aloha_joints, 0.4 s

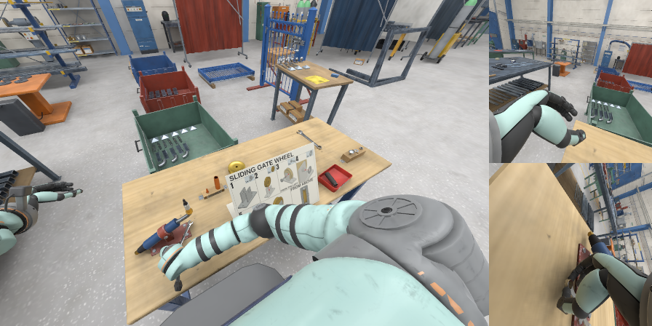R joints 41 0 -83 70 22 -74 58, 365 99 4, 26 -34 -90, 64 76 -10, 5, tips 14 25 91, 15 50 92, 5 36 62. L joints 23 58 -20 120 47 -70 127, 521 257 337, 51 -61 -61, -77 -64 0, 26, tips 13 -20 104, 20 -58 105, 5 -59 106. Torso joints 439. Base. Head -29 46. Camera 64 -36 713, 61 -33 -72, -48 -88 0
[0.405, 1.012, -0.357, 2.090, 0.825, -1.217, 2.221, 0.32, 0.013, -0.020, 0.104, 0.020, -0.058, 0.105, 0.005, -0.059, 0.106, 0.721, 0.002, -1.441, 1.220, 0.390, -1.292, 1.014, 0.06, 0.014, 0.025, 0.091, 0.015, 0.050, 0.092, 0.005, 0.036, 0.062, 0.439, 0.000, 0.000, 0.000, -0.499, 0.799]

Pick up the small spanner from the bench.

[0.405, 1.012, -0.357, 2.090, 0.825, -1.217, 2.221, 0.32, 0.013, -0.020, 0.104, 0.020, -0.059, 0.106, 0.005, -0.059, 0.106, 0.721, 0.002, -1.441, 1.220, 0.390, -1.292, 1.014, 0.00, 0.015, 0.033, 0.087, 0.017, 0.042, 0.087, 0.005, 0.036, 0.059, 0.439, 0.000, 0.000, 0.000, -0.499, 0.797]
